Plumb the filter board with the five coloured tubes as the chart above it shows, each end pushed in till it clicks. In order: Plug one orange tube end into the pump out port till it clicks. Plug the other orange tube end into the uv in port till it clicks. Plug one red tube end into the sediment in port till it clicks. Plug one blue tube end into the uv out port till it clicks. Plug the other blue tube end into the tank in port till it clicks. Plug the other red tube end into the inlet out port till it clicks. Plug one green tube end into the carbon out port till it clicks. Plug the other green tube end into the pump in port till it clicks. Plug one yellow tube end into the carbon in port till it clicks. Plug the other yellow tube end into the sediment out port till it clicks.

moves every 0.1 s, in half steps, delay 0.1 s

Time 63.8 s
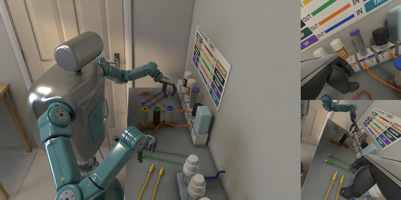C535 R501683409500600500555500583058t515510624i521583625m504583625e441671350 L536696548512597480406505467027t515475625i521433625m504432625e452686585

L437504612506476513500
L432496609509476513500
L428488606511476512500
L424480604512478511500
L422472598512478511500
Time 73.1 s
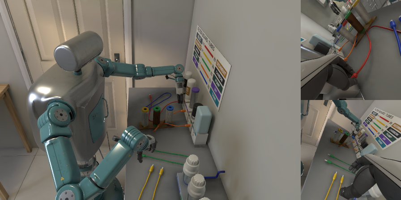C535 R501683409500600500555500583058t515510624i521583625m504583625e441671350 L559718561516599501496500600008t516463624i521440625m505440625e486667570

L511494502500500497500
L514496502501500494500t502464481i499526487
L514496502
hold
L513496501499498496500
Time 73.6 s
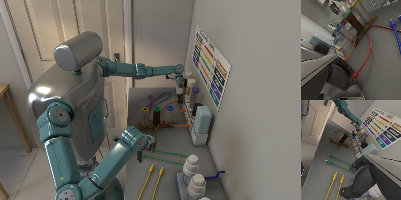C535 R500683409500600500555500583058t515510624i521583625m504583625e441671350 L559718561517599501496499600008t516463624i522440625m506440625e487667569

hold
hold
L507496503t499481493i499513495m499508497
L501498502499498498500t499500500i500501500m500501500
Lt500501500i500499500m500499500
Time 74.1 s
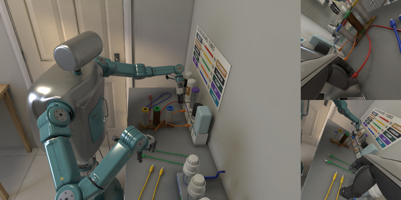C535 R500683409500600500555500583058t515510624i521583625m504583625e441671350 L560718561517599501496500600009t517463624i522440625m505440626e486667570

L501498502500500500500t500501500i500499500m501498500
L490500500501500502500t500501499i500498499m500498499
L478502496501498504500t500502499i500498499m500498499
L471504496500496507500t499506500i499495500m500497500
L472504495499496508500t499505500m499498500
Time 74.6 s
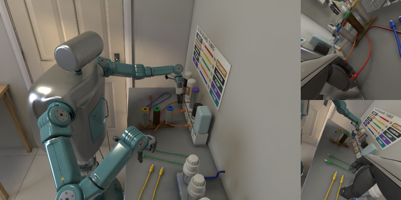C535 R501683409500600500555500583058t515510624i521583625m504583625e441671350 L557718561515599501495499600016t517467624i522436625m506437625e482670573

L483502497i499499501
Lt499501500i500502500
hold
Lt499498501i500503500m499503500
Lt500496500i500504500m500505500
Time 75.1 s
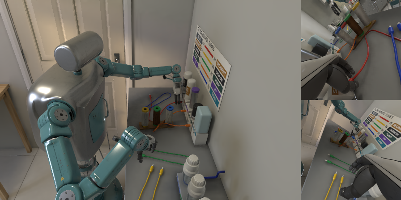C535 R501683409500600500555500583058t515510624i521583625m504583625e441671350 L554718560512599501494500600021t515471624i521435625m505435625e481671574

Lt500496500i500505500m500505500
Lt500495500i500505500m500505500
Li500505500m499500500
Lt500496500i500505500m500499500
Lt500496500i500505500
